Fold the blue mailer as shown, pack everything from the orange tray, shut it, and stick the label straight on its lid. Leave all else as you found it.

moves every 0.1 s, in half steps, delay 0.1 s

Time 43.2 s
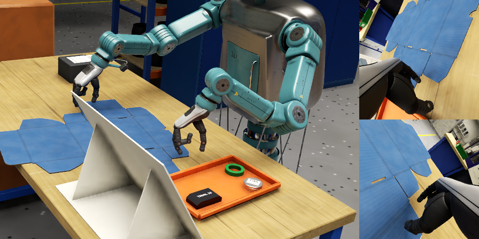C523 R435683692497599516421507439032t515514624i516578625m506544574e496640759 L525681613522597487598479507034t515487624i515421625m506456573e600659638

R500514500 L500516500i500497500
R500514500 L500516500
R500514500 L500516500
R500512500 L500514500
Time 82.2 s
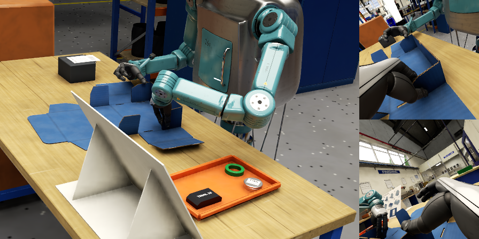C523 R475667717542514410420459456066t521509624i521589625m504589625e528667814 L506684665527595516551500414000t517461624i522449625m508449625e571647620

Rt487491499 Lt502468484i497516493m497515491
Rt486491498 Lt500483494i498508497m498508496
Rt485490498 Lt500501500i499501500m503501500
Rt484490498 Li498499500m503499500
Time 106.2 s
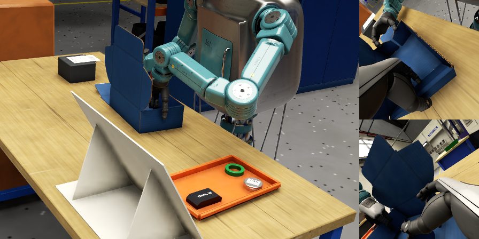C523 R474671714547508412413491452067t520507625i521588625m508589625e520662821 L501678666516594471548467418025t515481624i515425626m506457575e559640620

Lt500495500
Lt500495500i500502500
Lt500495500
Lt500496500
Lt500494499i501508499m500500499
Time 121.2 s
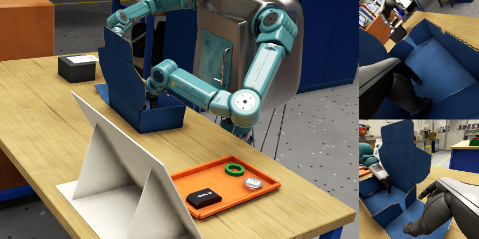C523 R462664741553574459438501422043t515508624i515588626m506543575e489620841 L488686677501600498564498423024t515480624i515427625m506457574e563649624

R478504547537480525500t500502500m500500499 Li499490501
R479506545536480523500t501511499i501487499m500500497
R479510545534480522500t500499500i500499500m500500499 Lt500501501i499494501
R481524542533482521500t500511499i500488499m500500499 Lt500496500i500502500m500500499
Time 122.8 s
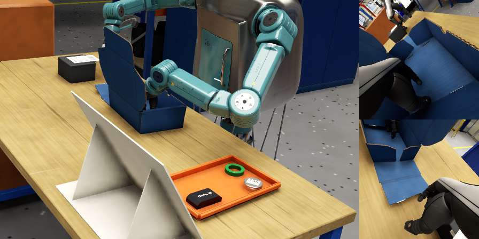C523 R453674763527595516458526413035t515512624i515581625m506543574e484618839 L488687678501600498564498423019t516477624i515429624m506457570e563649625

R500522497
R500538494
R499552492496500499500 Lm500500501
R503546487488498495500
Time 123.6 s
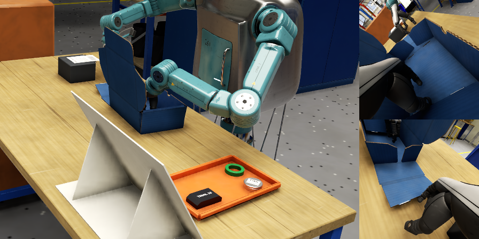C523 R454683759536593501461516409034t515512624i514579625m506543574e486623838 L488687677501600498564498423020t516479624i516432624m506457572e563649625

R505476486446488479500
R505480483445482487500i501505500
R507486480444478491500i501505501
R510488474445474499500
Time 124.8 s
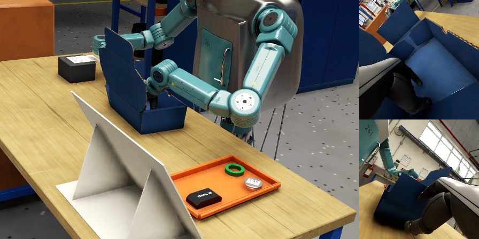C523 R465669732541565435517425436036t515512624i515583625m506543574e494656817 L488687677501600498564498423020t515479624i516432624m506457572e563649625

R533498426488484519500
R530508439495492509500i500499500
R523510456
R517508472i500500501
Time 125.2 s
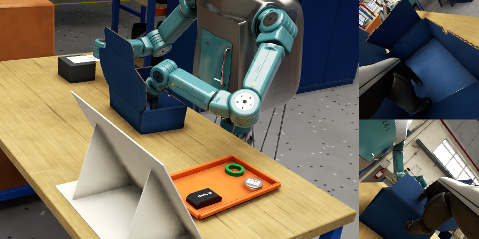C523 R471668718539564434532423445036t515512624i515582625m506543574e492659809 L488687677501600498564498423020t516479624i516432624m506457572e563649625

hold
R502504494
hold
hold
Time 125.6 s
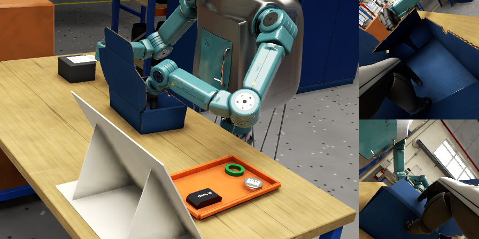C523 R473669715539564434532423445036t515512624i515582626m506543574e493660808 L488687677501600498564498423020t516479624i516432624m506457572e563649625

R503506497509502505500t500502500i500498500
R507510492519502512500t500505500i500495500
R508512488531502516500
R509512487538502520500t500504500
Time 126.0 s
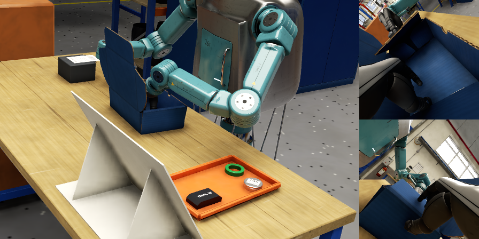C523 R473670714535571439536430438032t515515624i514581626m506543574e491658809 L488687677501600498564498423020t516479624i516432624m506457572e563649625

R506512490543500524500t500504500i501494500
R504510490543500524500t500505499i501493499
R504510490543500524500m500500498
R506512490543500524500t500506499i501493499
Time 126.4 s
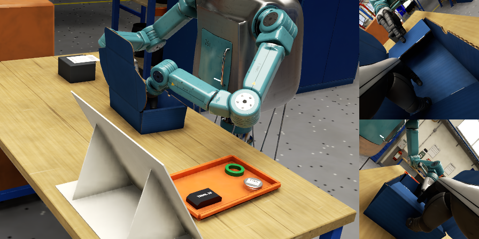C523 R474672713523589460544454423026t515519624i515576625m506543574e484653810 L488687677501600498564498423020t516479624i516432624m506457572e563649625

R505512491541500523500m500500497
R505514491541500523500t500504500
R505516491543500524500m500500498
R505518491543500524500m500501498
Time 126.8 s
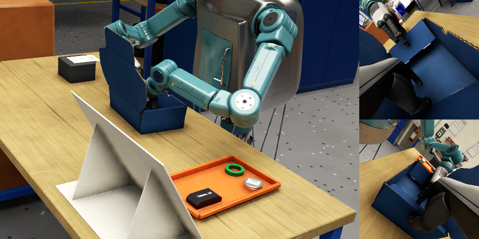C523 R474674712507599488549486414019t516522623i516570624m506543571e476648803 L488687677501600498564498423020t516479624i516432624m506457572e563649625

R507518492544498523500i500502501m500501498
R504518495541498523500t500501500i499503501m500500497
R501516496532500518500t501500500i499504501
R500514497523500513500t500499500i499505501m500500499
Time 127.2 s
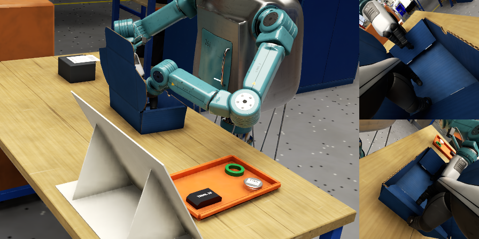C523 R475677712488597520548524416019t515522624i516569624m506544567e469645788 L488687677501600498564498423020t516479624i516432624m506457572e563649625

R500510500513500506500t500499500i500505501m500500501
R500506500t500498501m500500503
Rt500498500
Rm500500506
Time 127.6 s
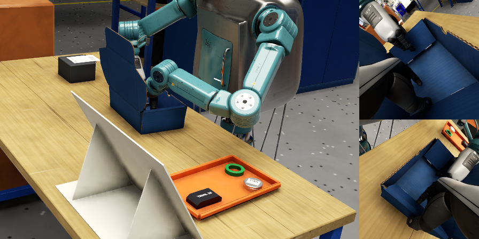C523 R474678712483595528546533418022t516521624i516571625m506544568e468644785 L488687677501600498564498423020t516479624i516432624m506457572e563649625

Rt500499500i500504501
Rt500505500i500502500
R500502500
hold
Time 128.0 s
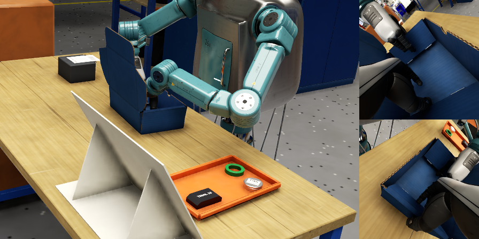C523 R474678712483595528546533418023t515520624i516573625m506543574e468644785 L488687677501600498564498423020t516479624i516432624m506457572e563649625

Rt500504500i500495500
Rt500506499i500492499m500500498
Rt500508499i500491499m500500497
R500502500501500498500t501510498i501491499m500500497
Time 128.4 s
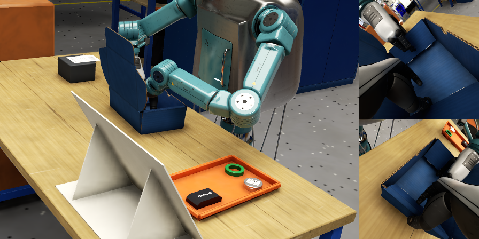C523 R474678712484595528546532418019t515523624i515571625m506544573e468644785 L488687677501600498564498423020t516479624i516432624m506457572e563649625

R499500502t501511498i501491499m500500498
R497500503t501512498i501490498m500500498
R499500504t501513497i501488497
R499498504t501514497i502487497m500500498
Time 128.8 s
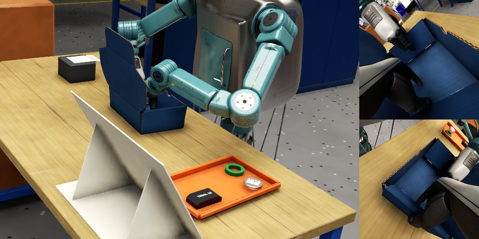C523 R474678713484595528547532418015t515526624i515569625m506544569e468644785 L488687677501600498564498423020t516479624i516432624m506457572e563649625

R497498503t501514497i502487497
R497498503497500497500t502514496i502486496
R496496505490500494500t501515496i501485496
R496494505482500490500t502515495i502484495m500501499
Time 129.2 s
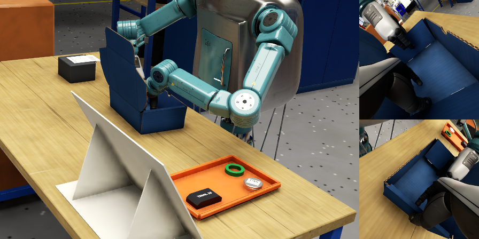C523 R474678714485595527547530417009t515530623i516565625m506543568e468644787 L488687677501600498564498423020t516479624i516432624m506457572e563649625

R495492506475500486500t502516495i502484495
R496492507469500484500t502517495i503483494
R496492507468500482500t502517495m500500499
R495492506468500482500t502517494i503482493
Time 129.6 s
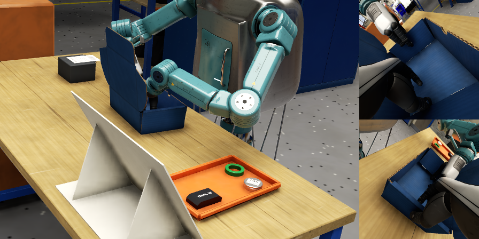C523 R473677715495600508549510413004t516534623i517561624m506544567e471645796 L488687677501600498564498423020t516479624i516432624m506457572e563649625

R495494506468500482500t502518494i502482493m500500499 Li499494501
R495494506469500481500t502519493i502481492
R495494509469500481500t502520493i502480492m500500499
R495496506473500485500t502521492i503479491
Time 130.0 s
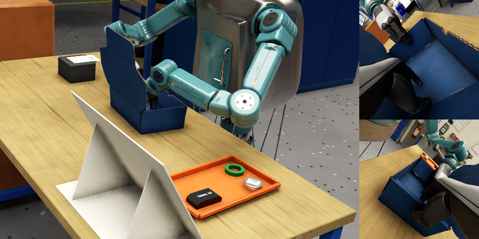C523 R473676715509599486549483414001t516536623i516560624m506545565e476647806 L488686677501600498564498423020t515479624i516432624m506457572e563649625

R496496505482500490500t503521491i504477490m500500499 Lm500500501
R496496502491500495500t503522491i505475489
Ri505474488m500500499
Rt503523490
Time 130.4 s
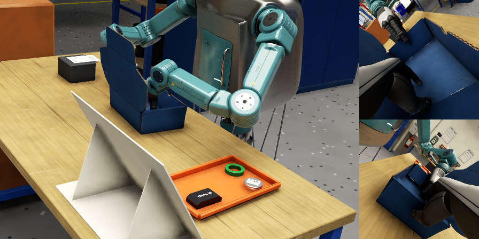C523 R473676716514596475547471417000t515538622i516559625m506545564e480649810 L488686677501600498564498423020t516479624i516432624m506457573e563649625

R500496500t503524490i505473487m500500499
hold
Rt503522491i504475488
R501498498503500503500t503519492i504478489
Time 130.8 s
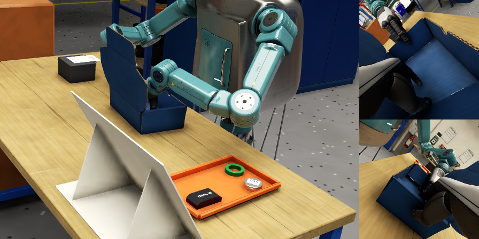C523 R473676716514596475547472417000t516538623i517559625m506545563e480649810 L488686677501600498564498423020t516479624i516432624m506457573e563649625

R503500497510500506500t502516494i502480491
R502500494520500510500t502515494i503481492
R502502494528500514500t502514495i503482493
R502504494528500517500i503483493
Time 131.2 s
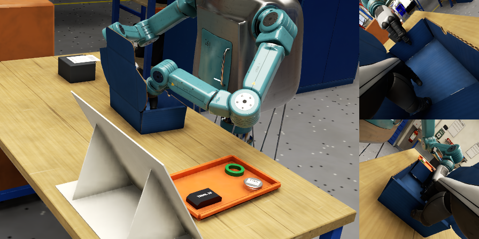C523 R473677716509599485549483414000t515537623i516559625m506545563e478648808 L488687677501600498564498423020t516479624i516432624m506457573e563649625

R502508494528500517500t502514495i503484493
R501508496523500513500i503485494
R500508497519500509500t502514495
Ri502487495
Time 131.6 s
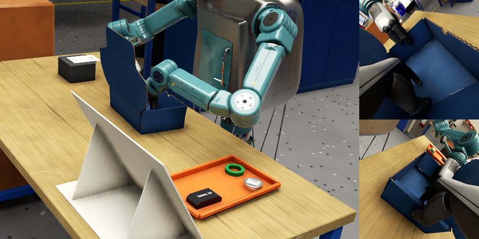C523 R473677715498600503549503413000t516536623i516558624m506545563e473646801 L488687677501600498564498423020t515479624i516432624m506457573e563649625

R500508500504500501500
hold
hold
R499512502t501512496i502490496m500501499
R499516502t501510497i501492497
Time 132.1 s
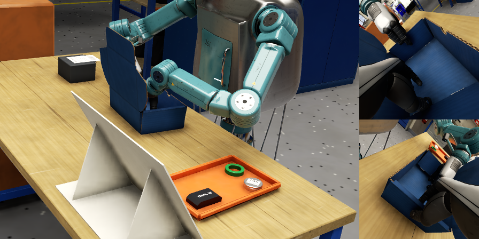C523 R473677715497600506549507413000t516536623i516557624m506545563e472645799 L488687677501600498564498423020t515479624i516432624m506457573e563649625

R499520502500500500500t501509497i501493498
R499526502t501508498i501494499
R497530503500500497500t501507498i501495499
R499534504t500508498
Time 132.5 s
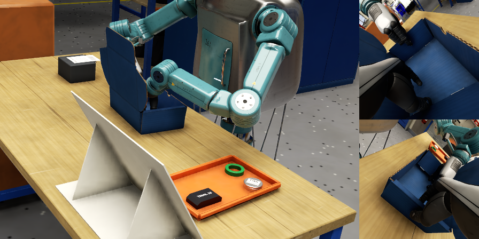C523 R473677715496600505549506413001t516535623i516557624m506546562e472645799 L488687677501600498564498423020t515479624i516432624m506457573e563649625

R498536506501500498500t500508498i500497499
R498538506t500508498
hold
hold
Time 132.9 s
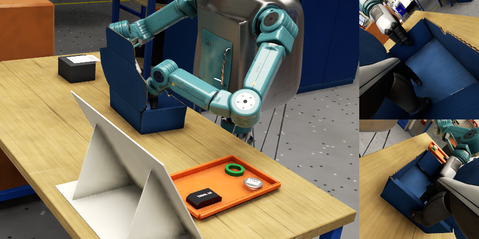C523 R473678715497600503549505413002t516534624i516556623m506546560e473646800 L488687677501600498564498423020t515479624i515431624m506457573e563649625

Rt500508498
Ri500498500
L501512498
R498528506501500496500
R498516506500500494500
R498508506498500496500
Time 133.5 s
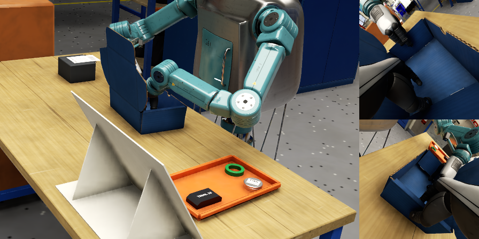C523 R473678714496600504549505413003t516533624i516556623m506546560e473646800 L488687677501600498564498423020t516479624i515431624m506457573e563649625

R498504506495500496500
R498504506
hold
Ri501494498m500499501
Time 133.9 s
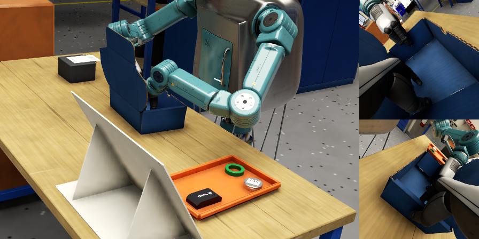C523 R473678715498600501550502413003t516534624i516558624m506546562e473646801 L488687677501600498564498423020t516479624i516431624m506457573e563649625

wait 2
R497506503500500497500t501515495i502487495m500499502
R497504503497500497500t502525490i504477490
R496504505494500495500t503529487i505474487
R496504505492500493500t504529487m500500501
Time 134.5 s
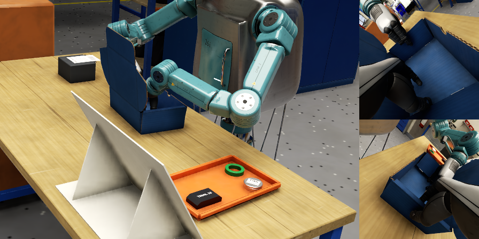C523 R473678715499600500550501413000t516535624i517556624m506545562e473646801 L488687677501600498564498423020t516479624i516431624m506457573e563649625

R498504506492500493500t504530486
R496504505492500493500m500499500
R497504503494500495500
hold
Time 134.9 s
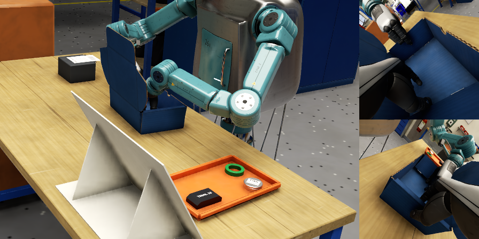C523 R473677715502600496550495414000t516536624i517554623m506547562e474646803 L488687677501600498564498423020t516479624i516431624m506457573e563649625

hold
R499506502501502498500
R500508500504502501500
R500514500509500502500
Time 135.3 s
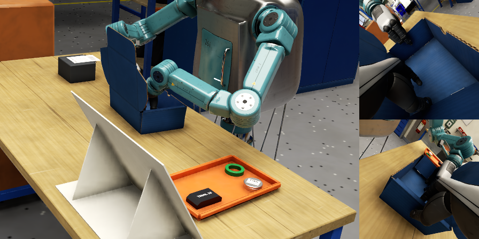C523 R473677715502600495550494413000t516536624i517554623m506547562e475646804 L488687677501600498564498423020t516479624i516431624m506457573e563649625

R500520500513500503500
R501524498516500506500
R501528498515500508500
R500530500512500505500
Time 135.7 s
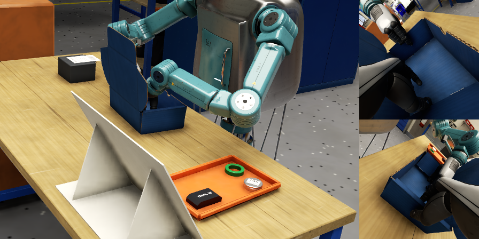C523 R473678715498600502549503413000t516537623i517554623m506546560e473646801 L488687677501600498564498423020t516479624i516431624m506457573e563649625

R502532501510500501500
hold
R500530503504500498500
hold
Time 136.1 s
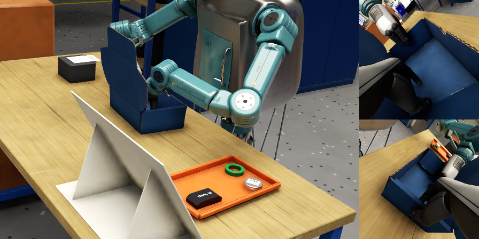C523 R473678715495600508549509413000t516536624i517553623m506546560e472645798 L488687677501600498564498423021t516479624i515431624m506457573e563649625

hold
R499534504t502524490i503483493
R499536504500500497500t501520492i502487495
R499540504498500496500t501517494i502490496
R499542504498500496500t501515495i502492497
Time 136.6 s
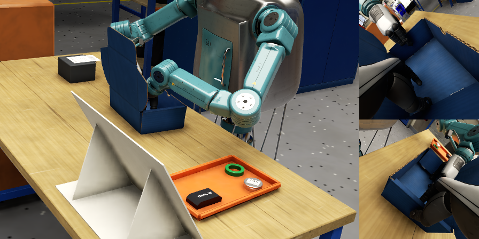C523 R473678715494600507549509413000t516535624i517553623m506546560e472646798 L488687677501600498564498423021t516479624i515431624m506457573e563649625

Rt501514496i501494498
Ri500495499
Rt500513497i500496499
Rt500512497i500497499
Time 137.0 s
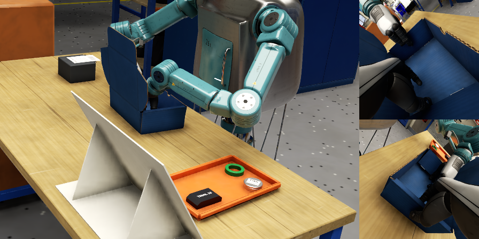C523 R473679715495600505549507413000t516534624i517553623m506546559e473646799 L488687677501600498564498423021t516479624i515430624m506457573e563649625

R498540506
hold
R498542506t500512497i500498500
hold
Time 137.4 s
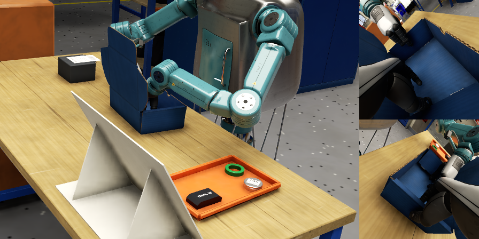C523 R473679714495600505549507413001t516533624i517552622m506545559e473646799 L488687677501600498564498423021t516479624i515430624m506457573e563649625

R498544506
R496546507502500494500
hold
R496502499500500500500 L496502499500500500500
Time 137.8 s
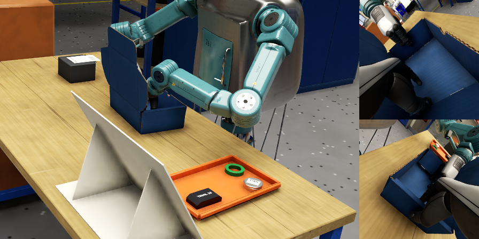C523 R473679714495600505549507413001t516533624i517552623m506545558e473646799 L489687677501600498564498423021t516479624i515430624m506457573e563649625

hold
R497506497497500497500t500511497
R500508500
hold
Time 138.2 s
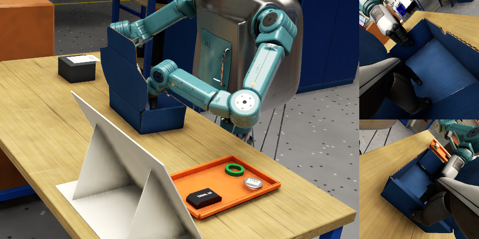C523 R473678714494600505549508413001t516534624i517554624m506546561e472646799 L488686677500600498564498423021t516479624i515429625m506457573e563649624

R500510500 L500506500
R502514501501500498500 L500510500
R502518504504500498500 L500512500
R502524507505500497500
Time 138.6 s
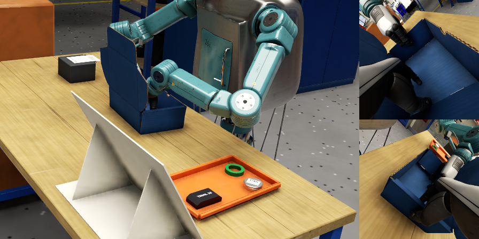C523 R473679714494600505549508413001t516534624i517554624m506546560e472646799 L488686677500600498564499423021t516479624i515429625m506457573e563649625

R502528507505500497500
R502532510505500497500
R502532510
R502532510
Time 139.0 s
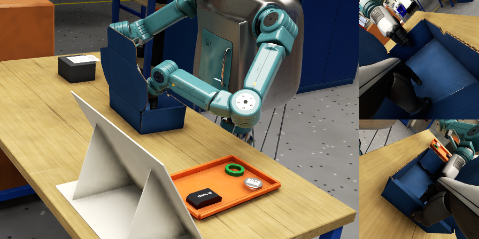C523 R473679714495600508549509414001t515534624i517554623m506546559e472646798 L488687677499600498564499423021t516479624i515429625m506457573e563649625

hold
hold
R501534511504500498500t500510497i500498499
R501536511507500498500t500508498i500501500
R501538511507500498500t501506498m500499504
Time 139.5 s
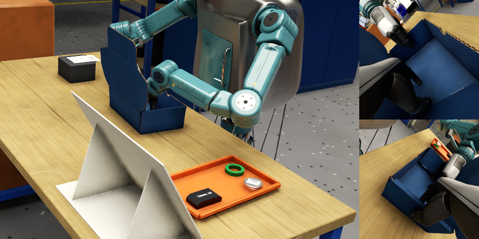C523 R473679714494599509549511414001t515534624i517554623m506545559e472646797 L488687677499600498564499423021t516479624i515429625m506457573e563649625

R501540511507500498500t500505499i499502501m500499506
R501540511506500500500m500499507
R501540511t500505499i499502501m500499508
R502538513505500497500t500504499m500500510
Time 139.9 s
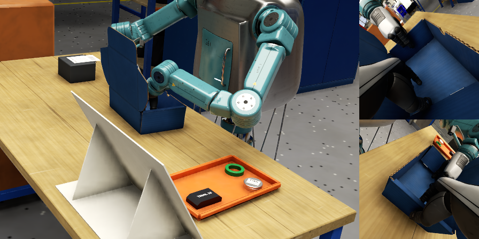C523 R473680714492599512549514414002t515533624i516556624m506544558e471646796 L488687677499600498564499423021t516479624i515429625m506457573e563649625

R502538513i500501500
Ri500501500m500500511
hold
hold
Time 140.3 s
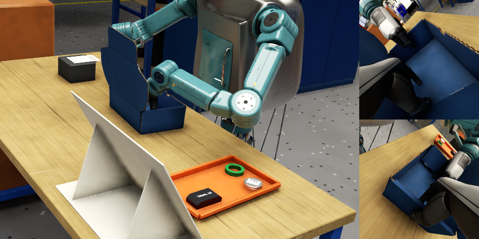C523 R473680714491599513549516414004t514532624i516558625m506544558e471646795 L488687677499600498564499423021t516479624i515429625m506457573e563649625

R499534513500502494500m500500511 L499500502
R499532513t501508498i500497499 L498488506t500502501i500496501
R499526510498500493500t502513497i501493498m500500509 L495470514t500506501i500493501
R501522508497500492500t502515496i502491497m500500507 L494454516t500508500i500492500m500500501
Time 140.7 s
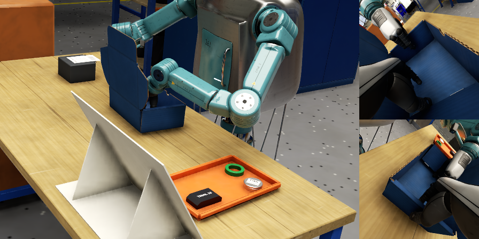C523 R473680715492599512549515414003t514532624i516556624m507544559e471646796 L488685678500600498564498423024t515481624i515426625m506457573e563649625

R502516504494500492500m500500504 L495438512t500507500i500494500
Rm500500499 L499428507t500506500
R504510501 L504424501t500504500
L510426495503502500500t500501500i500499500
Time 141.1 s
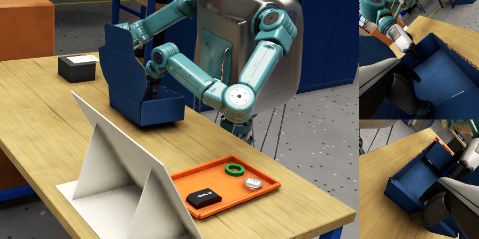C523 R473681715494599510549511414001t514533624i517553623m506546565e472646798 L487671680500600498564498423035t515488625i515419626m506457574e558646624

L523442477507508504500
L538464456513514506500
L551480439516518509500
R503510500 L557488433518520510500
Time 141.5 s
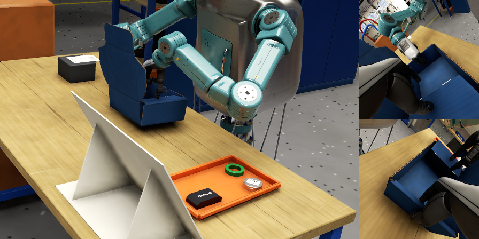C523 R473681715495599510549511414001t514533624i517553623m506546565e472646798 L493660675497600504559505419036t515488625i515418625m506457574e561641619

L547494443516516509500
Rm500499498 L534496458512512505500
L517500478506506502500
hold
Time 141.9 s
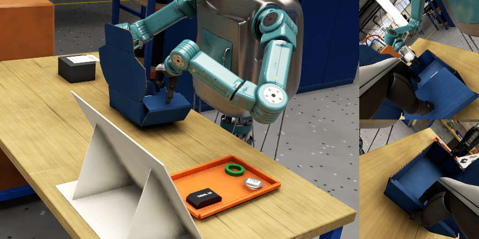C523 R473681715495599510549511414001t514533624i517553623m506546564e472646798 L502658664492599514549516414036t515488625i515418625m506457574e577639612

L500502500
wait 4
Ri500496499 L498502499
Rt503515496 L500504500
hold
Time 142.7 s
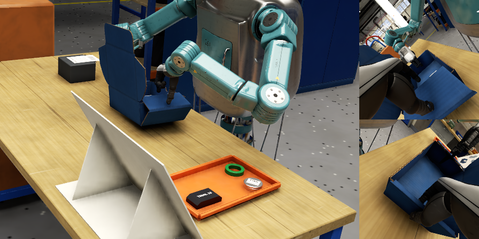C523 R473681715495599510549511414001t514533624i517553623m506546564e472646798 L502659664492599515549517414036t515488625i515418625m506457574e578639612

L500502500
hold
hold
R503512500 L506502487507500504500
R504514498 L514502472516500509500
